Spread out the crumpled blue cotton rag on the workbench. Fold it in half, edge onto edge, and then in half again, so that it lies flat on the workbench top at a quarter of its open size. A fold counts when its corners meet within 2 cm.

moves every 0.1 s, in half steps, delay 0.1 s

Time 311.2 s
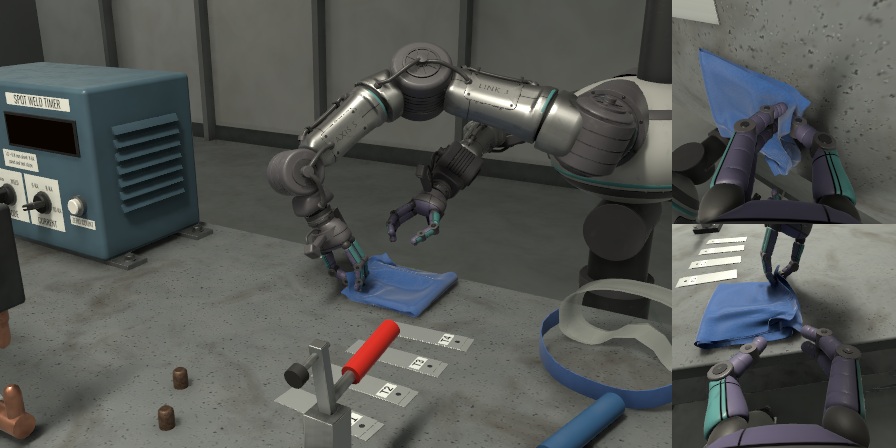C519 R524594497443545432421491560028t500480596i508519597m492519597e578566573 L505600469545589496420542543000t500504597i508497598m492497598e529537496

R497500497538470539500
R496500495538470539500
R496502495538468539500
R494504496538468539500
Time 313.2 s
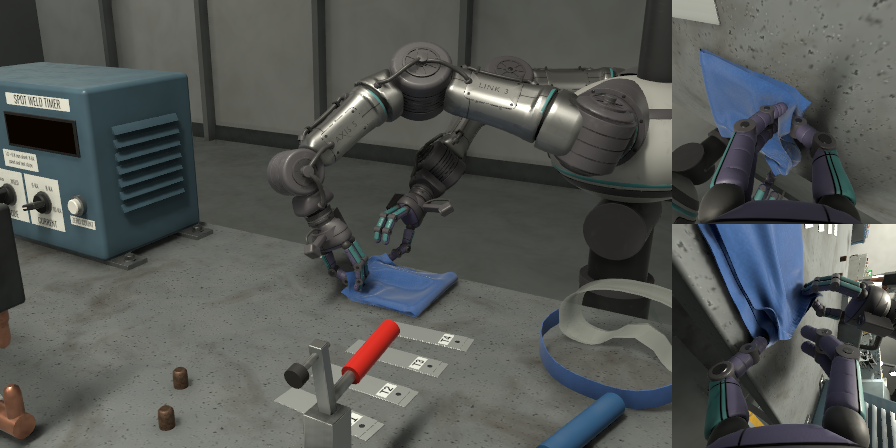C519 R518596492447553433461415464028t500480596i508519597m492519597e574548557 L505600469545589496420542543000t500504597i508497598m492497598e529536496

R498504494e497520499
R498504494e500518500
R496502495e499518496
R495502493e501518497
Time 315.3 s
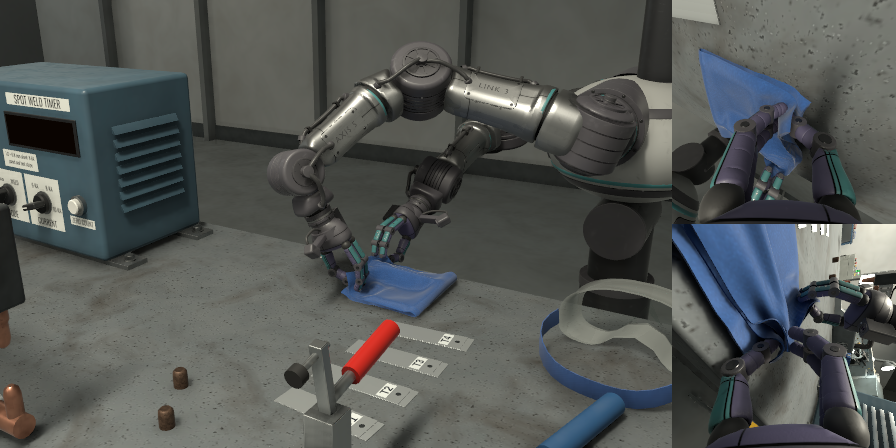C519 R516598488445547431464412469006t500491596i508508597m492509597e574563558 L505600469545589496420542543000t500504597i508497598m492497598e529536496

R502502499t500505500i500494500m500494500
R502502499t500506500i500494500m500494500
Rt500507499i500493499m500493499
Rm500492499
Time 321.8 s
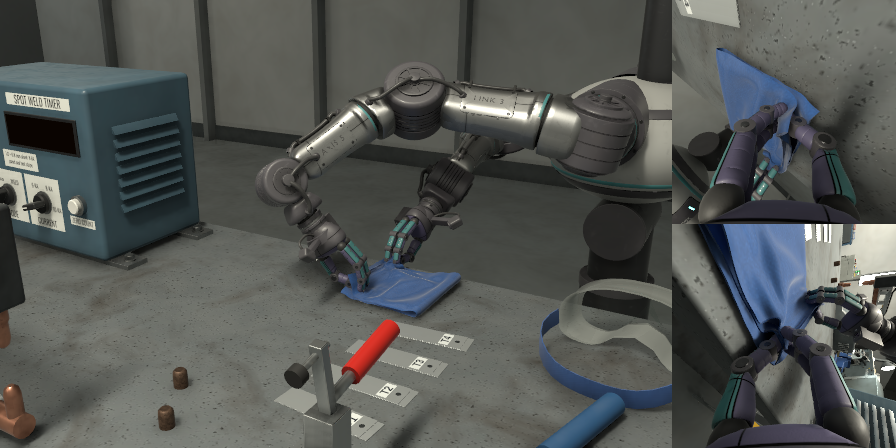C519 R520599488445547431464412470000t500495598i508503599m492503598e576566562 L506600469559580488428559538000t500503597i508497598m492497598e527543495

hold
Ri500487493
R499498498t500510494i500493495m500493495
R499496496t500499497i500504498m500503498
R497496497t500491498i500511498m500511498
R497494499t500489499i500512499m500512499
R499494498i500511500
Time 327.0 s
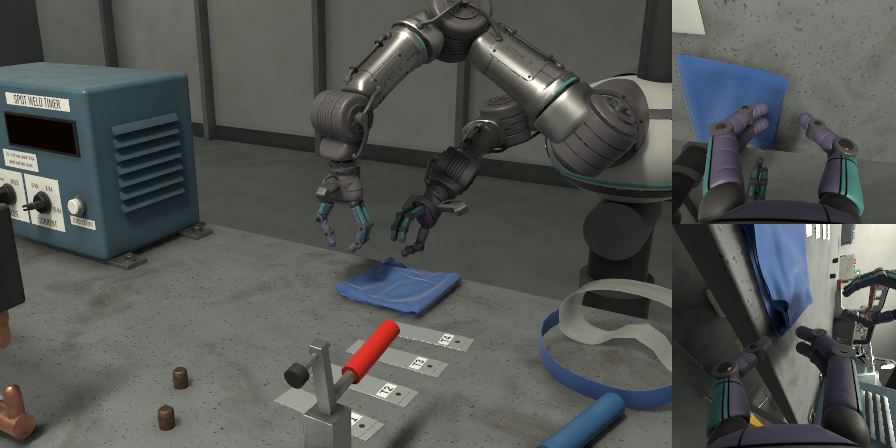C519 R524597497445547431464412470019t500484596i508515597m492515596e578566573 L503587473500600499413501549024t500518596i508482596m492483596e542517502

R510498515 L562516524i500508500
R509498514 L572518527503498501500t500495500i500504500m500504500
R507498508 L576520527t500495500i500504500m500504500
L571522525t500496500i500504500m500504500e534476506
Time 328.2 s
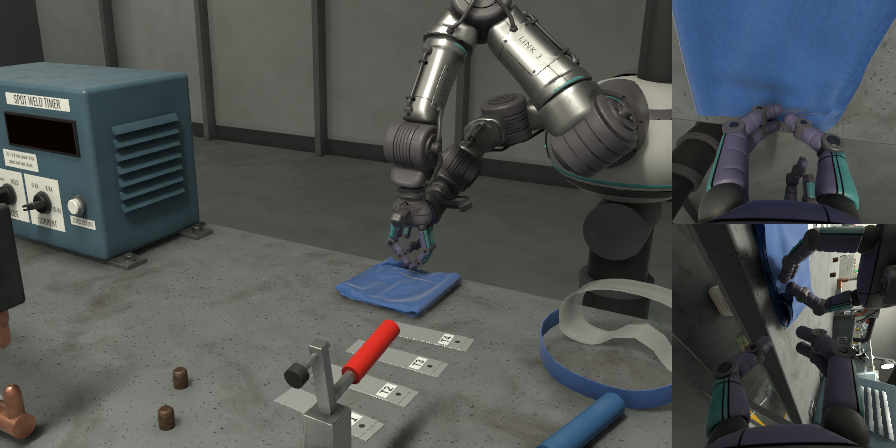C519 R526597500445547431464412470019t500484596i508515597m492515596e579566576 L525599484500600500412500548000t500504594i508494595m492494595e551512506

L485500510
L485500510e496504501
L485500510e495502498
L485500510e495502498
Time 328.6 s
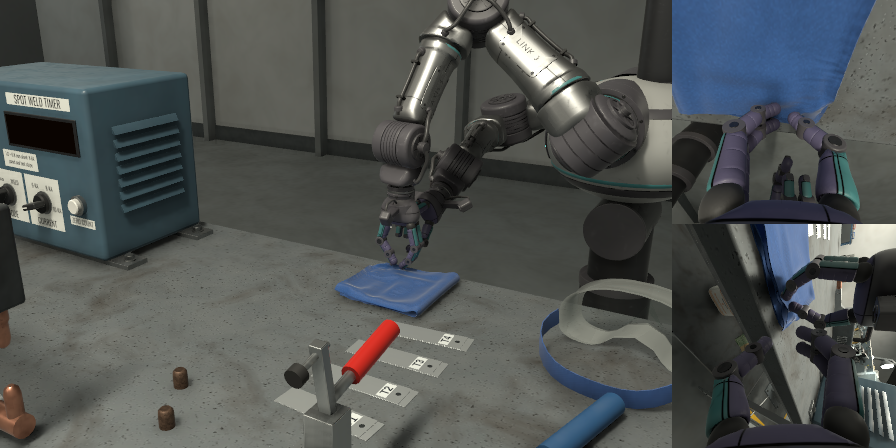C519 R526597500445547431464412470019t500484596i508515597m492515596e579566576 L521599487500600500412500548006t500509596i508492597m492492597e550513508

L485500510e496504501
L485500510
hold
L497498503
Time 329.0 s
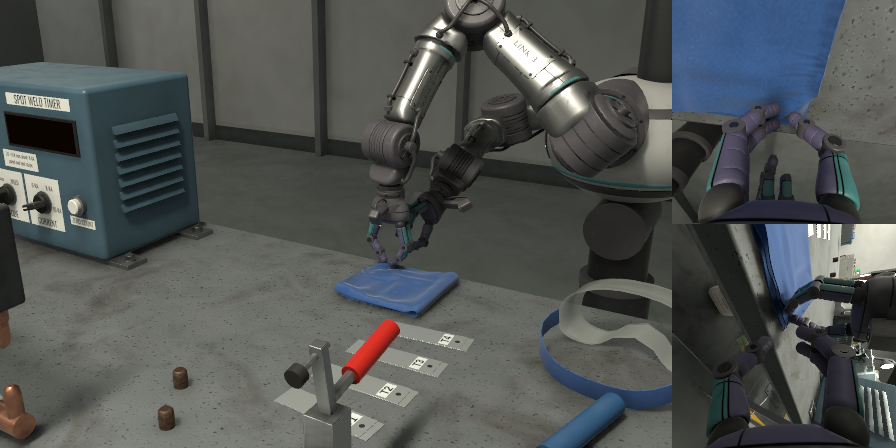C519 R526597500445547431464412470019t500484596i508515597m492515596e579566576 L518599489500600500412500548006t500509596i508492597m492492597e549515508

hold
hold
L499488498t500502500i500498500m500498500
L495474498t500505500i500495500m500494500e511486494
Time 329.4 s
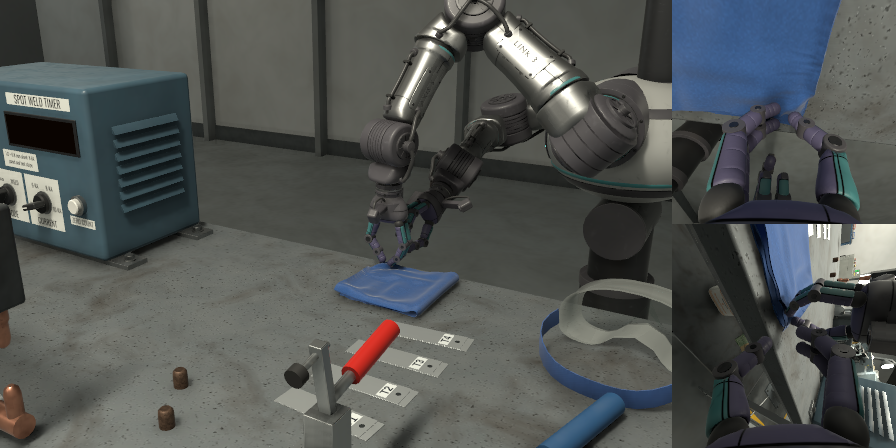C519 R526597500445547431464412470019t500484596i508515597m492515596e579566576 L518599489500600500412500548006t500509596i508492597m492492597e549515508

L489466498t500508500i500492500m500491500e511482489
L483464496500502500500t500510500i500489500m500489500e510486492
L480464492t500511500i500488500m500488500e507492495
L480468492t500510500i500490500m500490500e503496497
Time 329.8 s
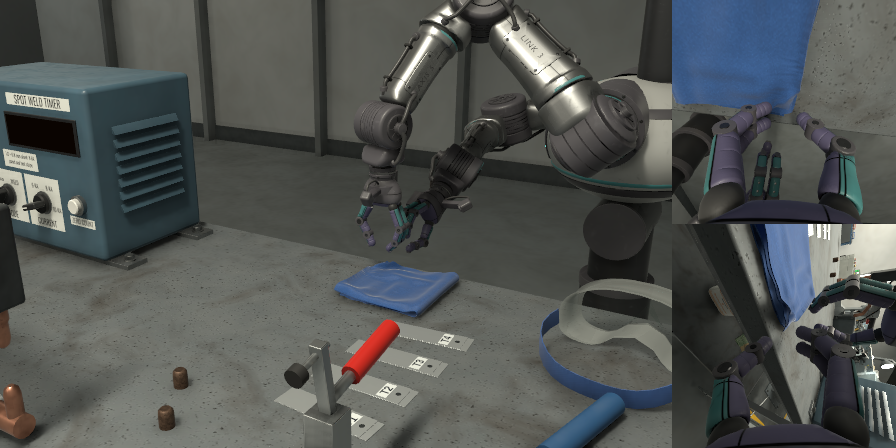C519 R526597500445547431464412470019t500484596i508515597m492515596e579566576 L514591488500600500413500549027t500520596i508481597m492481597e552511507

L488480496e501498497
Le499500498
hold
L500500500
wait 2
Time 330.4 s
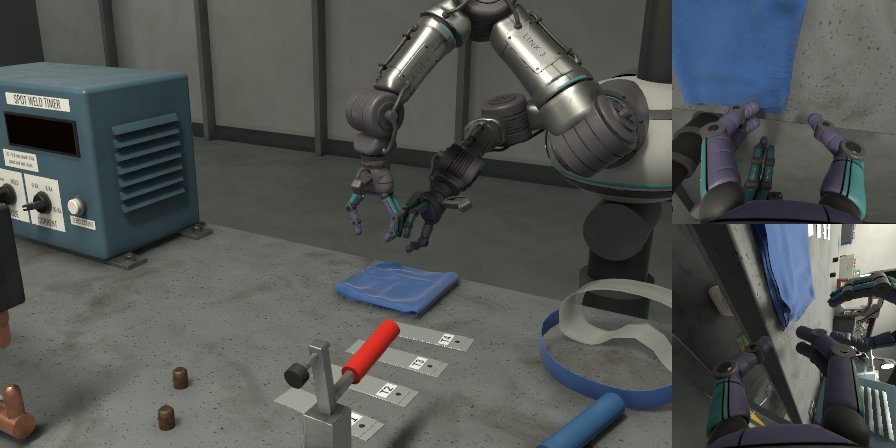C519 R526597500445547431464412470019t500484596i508515597m492515596e579566576 L512588487500600500413500549040t500526596i508475597m492475597e552511506

hold
L500502500
hold
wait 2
R510496515t500496500i500504500m500504500 L494480507t500503500i500496500m500497500
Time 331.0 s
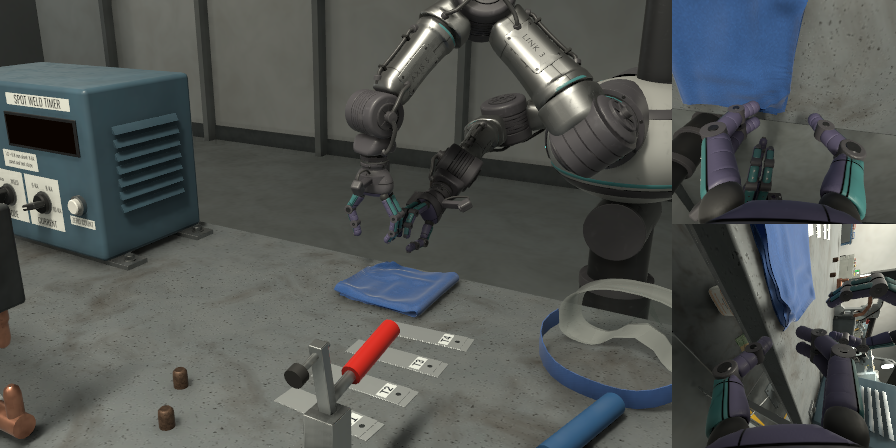C519 R526597500445547431464412470019t500484596i508515597m492515596e579566576 L512589487500600500413500549040t500526596i508475597m492475597e552511506

R521492533t500493500i500507500m500507500 L486460514t500507500i500493500m500493500e515488499
R529488545t500490500i500510500m500510500 L482448520t500509500i500490500m500490500e515484494
R534484551t500489500i500511500m500512500 L477442524499498498500e514484491
R536476557t500491500i500509500m500510500 L472440534e511490494
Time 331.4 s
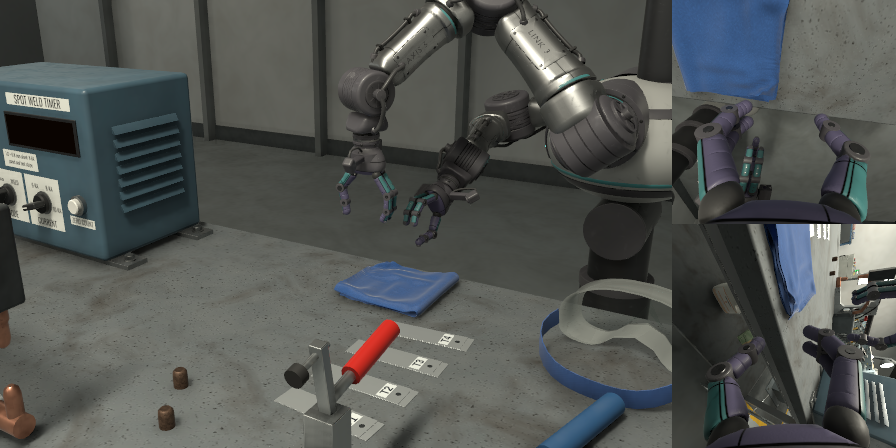C519 R531595508445547431464412470034t500477596i508522597m492522597e583565582 L509580491500600500413500549054t500533596i508467597m492468597e554509506

R536468561t500494500i500506500 L470440545t500502500e507498502
R533466560 L469444550
R530470553 L471448547
R524476540 L477460536
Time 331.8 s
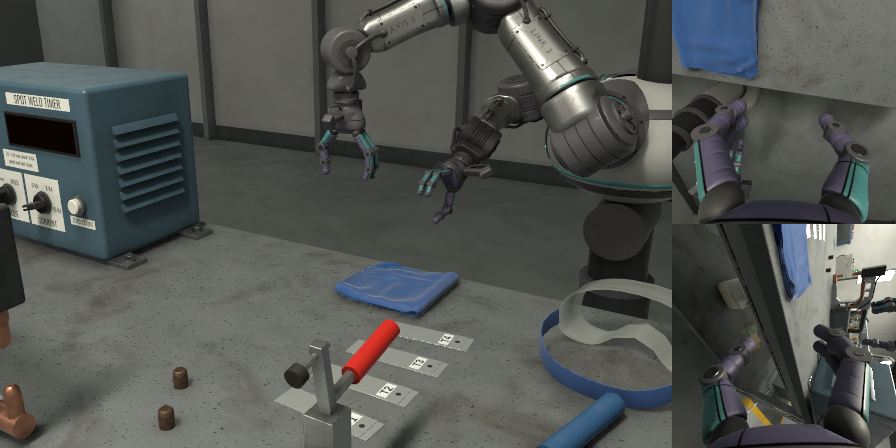C519 R539587522445547431464412470049t500469596i508530597m492530597e593557597 L502566502501600500412501548060t500536596i508465597m492465597e555509506

R517482530 L484472525
L492486514
R501498504
R500500500 L500500500
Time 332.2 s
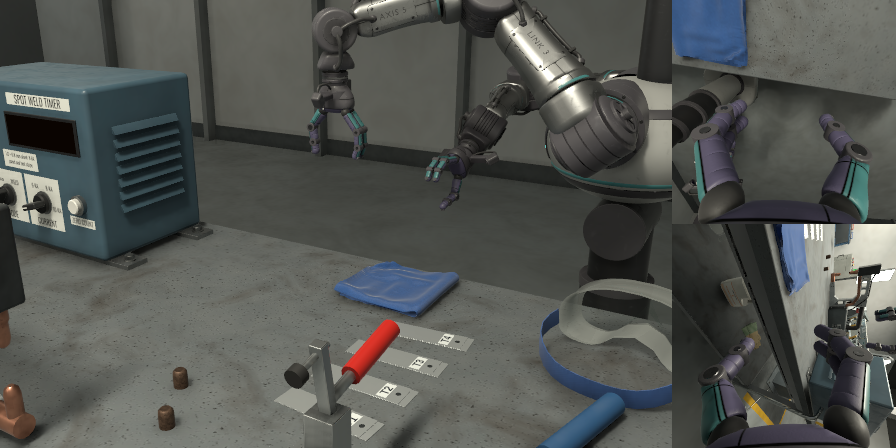C519 R541585526445547431464412470049t500469596i508530597m492530597e596554600 L499562505501600500412501548060t500536596i508465597m492465597e554510507

hold
hold
hold
hold
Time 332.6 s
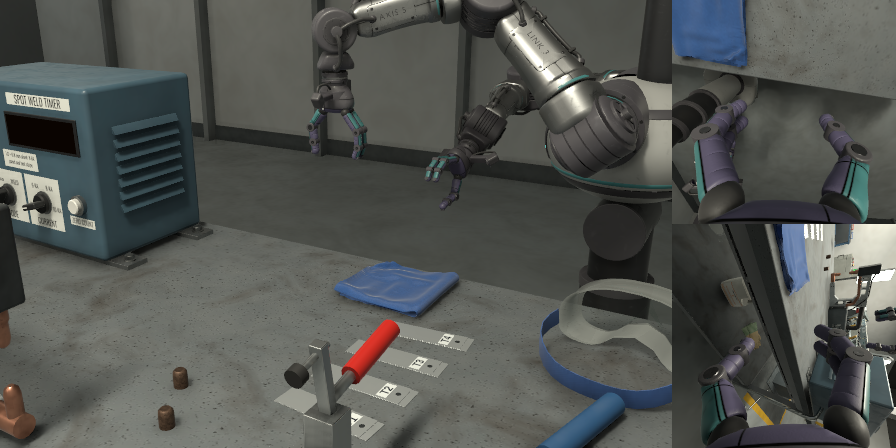C519 R541585526445547431464412470049t500469596i508530597m492530597e596554600 L499562505501600500412501548060t500536596i508465597m492465597e554510507

hold
hold
hold
hold
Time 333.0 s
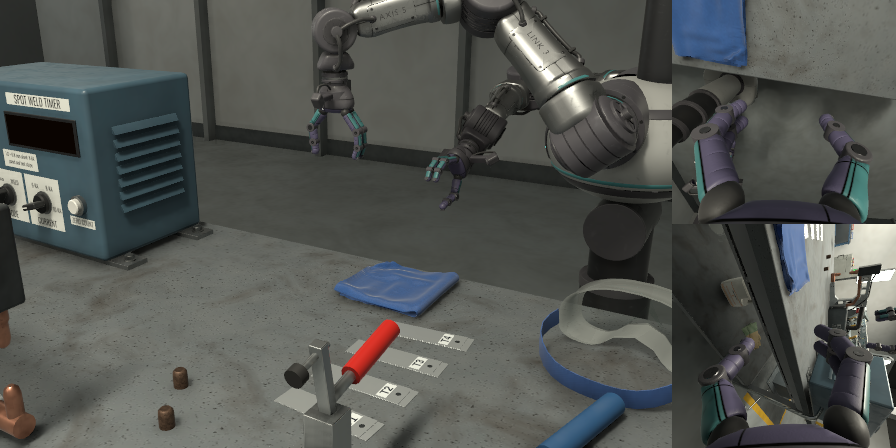C519 R541585526445547431464412470049t500469596i508530597m492530597e596554600 L499562505501600500412501548060t500536596i508465597m492465597e554510507

done
